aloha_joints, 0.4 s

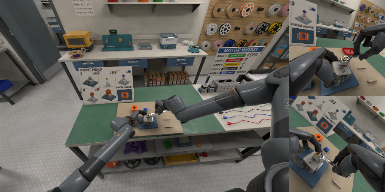R joints 87 74 -124 115 16 -35 109, 577 -217 109, 6 4 -100, 100 4 6, 5, tips 17 36 124, 24 58 125, 6 58 124, -14 43 56. L joints 24 12 -47 85 29 -32 59, 573 -130 57, -9 -75 -65, -99 12 -1, 47, tips 17 -16 123, 27 -80 125, 6 -80 124, -13 -42 57. Torso joints 757. Camera 132 -19 667, 73 -17 -66, -22 -98 0
[0.416, 0.218, -0.814, 1.479, 0.498, -0.563, 1.027, 0.49, 0.017, -0.016, 0.123, 0.027, -0.080, 0.125, 0.006, -0.080, 0.124, -0.013, -0.042, 0.057, 1.512, 1.291, -2.158, 2.005, 0.277, -0.603, 1.908, 0.06, 0.017, 0.036, 0.124, 0.024, 0.058, 0.125, 0.006, 0.058, 0.124, -0.014, 0.043, 0.056, 0.757]

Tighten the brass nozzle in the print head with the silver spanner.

[0.415, 0.219, -0.814, 1.481, 0.499, -0.564, 1.027, 0.34, 0.021, -0.053, 0.111, 0.025, -0.059, 0.121, 0.006, -0.059, 0.118, -0.013, -0.041, 0.058, 1.509, 1.273, -2.148, 2.019, 0.281, -0.632, 1.918, 0.00, 0.020, 0.055, 0.116, 0.023, 0.047, 0.121, 0.006, 0.050, 0.120, -0.013, 0.043, 0.056, 0.757]
